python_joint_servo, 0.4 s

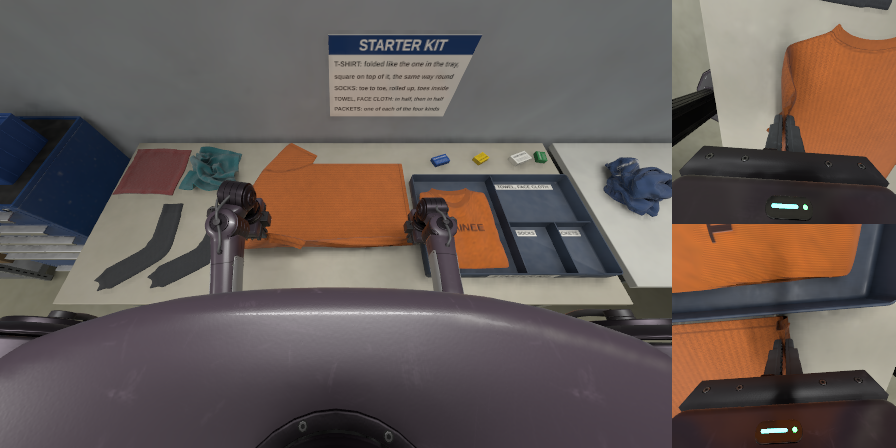R joints -1 1 8 84 -9 -84 -90, 442 -274 51, 0 0 -100, -100 -1 0, 4. L joints -7 -4 6 110 -16 -102 -81, 410 228 169, 0 0 -100, 100 0 0, 5. Torso joints 940. Base. Head 0 63. Camera 118 0 810, 45 0 -89, 0 -100 0
right.servo_j([-0.010, 0.016, 0.144, 1.470, -0.151, -1.462, -1.572])
right.gripper.move(0.004)
left.servo_j([-0.124, -0.069, 0.100, 1.918, -0.271, -1.788, -1.413])
left.gripper.move(0.005)
torso.move(0.940)
base.move(0.000, 0.000, 0.000)
head.move(-0.001, 1.100)

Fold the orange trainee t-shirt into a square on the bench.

right.servo_j([-0.039, 0.012, 0.147, 1.502, -0.155, -1.464, -1.570])
right.gripper.move(0.006)
left.servo_j([-0.153, -0.073, 0.100, 1.944, -0.274, -1.786, -1.412])
left.gripper.move(0.007)
base.move(0.008, 0.000, 0.000)
head.move(0.001, 1.099)
